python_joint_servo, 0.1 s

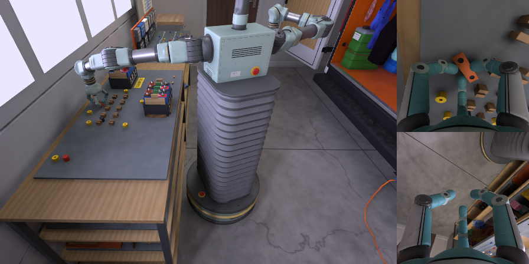R joints 121 85 -109 125 -123 121 108, 328 -420 232, 0 0 -100, 33 94 0, 34, tips 0 -25 146, 22 12 147, -22 12 147. L joints 74 74 -104 45 -90 79 -118, 377 707 21, 3 -6 -100, 48 -88 7, 23, tips 0 23 133, 14 -10 131, -15 -10 131. Torso joints 378. Base. Camera -878 526 729, 72 -27 -64, -34 -94 1
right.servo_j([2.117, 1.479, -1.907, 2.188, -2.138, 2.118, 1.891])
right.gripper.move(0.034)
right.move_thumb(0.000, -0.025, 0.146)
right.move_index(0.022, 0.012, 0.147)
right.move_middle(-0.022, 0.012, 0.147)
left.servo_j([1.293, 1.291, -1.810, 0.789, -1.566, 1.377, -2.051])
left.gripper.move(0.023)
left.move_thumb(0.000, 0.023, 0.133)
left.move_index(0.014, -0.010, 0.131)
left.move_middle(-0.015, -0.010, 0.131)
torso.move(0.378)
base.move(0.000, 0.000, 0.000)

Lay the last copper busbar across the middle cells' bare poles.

right.gripper.move(0.035)
right.move_index(0.022, 0.013, 0.147)
right.move_middle(-0.022, 0.013, 0.147)
left.servo_j([1.399, 1.335, -1.819, 0.857, -1.666, 1.461, -2.032])
left.gripper.move(0.008)
left.move_thumb(0.000, 0.019, 0.130)
left.move_index(0.013, -0.008, 0.130)
left.move_middle(-0.014, -0.008, 0.130)
